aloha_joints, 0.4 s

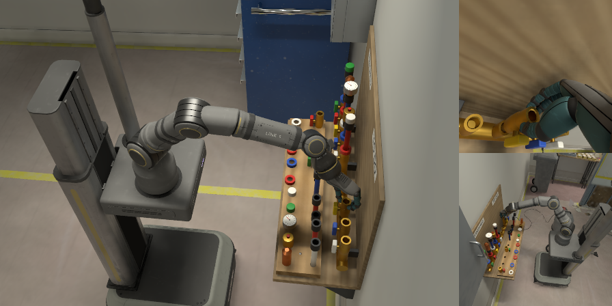R joints 25 37 28 80 -52 40 55, 634 -91 177, 3 -3 -100, 87 -48 4, 19, tips 13 22 104, 20 54 106, 5 52 105. Torso joints 452. Base. Camera 516 -925 1348, -15 64 -76, 99 15 -7
[0.435, 0.638, 0.491, 1.388, -0.913, 0.694, 0.962, 0.23, 0.013, 0.022, 0.104, 0.020, 0.054, 0.106, 0.005, 0.052, 0.105, 0.452, 0.000, 0.000, 0.000]

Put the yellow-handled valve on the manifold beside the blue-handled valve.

[0.417, 0.653, 0.461, 1.418, -0.944, 0.652, 1.009, 0.05, 0.015, 0.036, 0.101, 0.019, 0.046, 0.103, 0.005, 0.047, 0.103, 0.452, 0.000, 0.000, 0.000]
